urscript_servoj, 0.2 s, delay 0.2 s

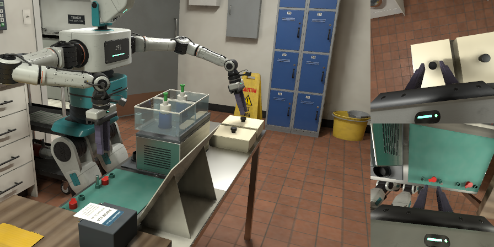R joints 91 90 -104 135 81 -80 46, 290 -352 142, 0 1 -100, -1 -100 -1, 29. L joints 88 51 -110 55 101 -52 1, 635 480 119, 34 -1 -94, -2 -100 0, 50. Torso joints 361. Base. Camera 1041 -1440 687, -34 88 -32, 93 37 3
servoj([1.5799, 1.5669, -1.8216, 2.3502, 1.4076, -1.3963, 0.8114]) # right
rq_move(198) # right
servoj([1.5437, 0.8956, -1.9122, 0.9529, 1.7702, -0.9158, 0.0100]) # left
rq_move(156) # left
set_torso([0.361])
set_base([0.000, 0.000, 0.0000])

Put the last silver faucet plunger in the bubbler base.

servoj([1.4635, 1.6140, -1.8959, 2.2265, 1.3001, -1.2301, 0.6743]) # right
servoj([1.5437, 0.8952, -1.9127, 0.9527, 1.7693, -0.9157, 0.0110]) # left
